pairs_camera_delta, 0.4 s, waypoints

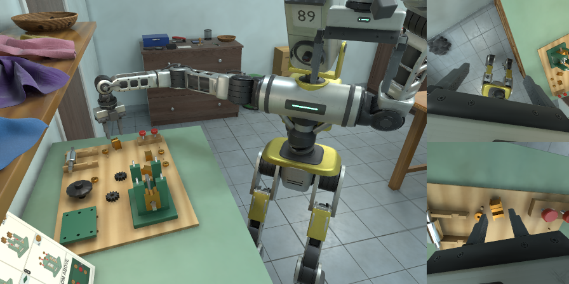R -401 -34 1203, 1 85 52, 80 -33 51, 43. L 247 -113 541, 0 86 51, -91 -21 35, 110. Base. Camera 1486, 0 -86 -51

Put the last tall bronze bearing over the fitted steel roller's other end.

R: position x=-1 y=+25 z=+14 rotation rx=-0.4 ry=+0.0 rz=+1.0 | L: position x=+0 y=+0 z=+0 | base forward=+0 left=+0 turn_left=+0.0
